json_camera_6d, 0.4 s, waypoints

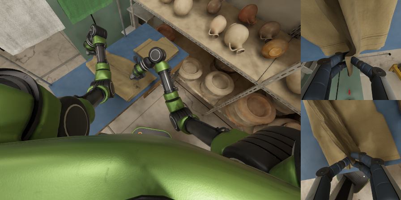R -93 -147 739, -32 20 93, 83 -42 38, 0, tips 0 -7 142, 12 7 144, -12 7 145. L -418 -351 851, -25 3 97, -87 42 -24, 0, tips 0 6 142, 12 -8 145, -12 -7 144. Base. Camera 1549, 0 -35 -94
{"right": {"position": [-0.093, -0.147, 0.739], "rotation": [-0.462, -0.886, 0.033, 0.827, -0.418, 0.377], "gripper": 0.000, "thumb": [0.000, -0.007, 0.142], "index": [0.012, 0.007, 0.144], "middle": [-0.012, 0.007, 0.145]}, "left": {"position": [-0.418, -0.351, 0.851], "rotation": [0.419, 0.905, 0.077, -0.874, 0.424, -0.236], "gripper": 0.000, "thumb": [0.000, 0.006, 0.142], "index": [0.012, -0.008, 0.145], "middle": [-0.012, -0.007, 0.144]}, "base": [0.000, 0.000, 0.000]}

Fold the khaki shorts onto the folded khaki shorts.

{"right": {"position": [-0.054, -0.171, 0.790], "rotation": [-0.474, -0.876, 0.090, 0.825, -0.406, 0.393], "gripper": 0.000, "thumb": [0.000, 0.011, 0.133], "index": [0.012, -0.007, 0.138], "middle": [-0.012, -0.007, 0.138]}, "left": {"position": [-0.393, -0.366, 0.883], "rotation": [0.433, 0.900, 0.051, -0.857, 0.429, -0.286], "gripper": 0.000, "thumb": [0.000, -0.010, 0.133], "index": [0.012, 0.007, 0.138], "middle": [-0.012, 0.006, 0.138]}, "base": [-0.001, 0.000, 0.000]}
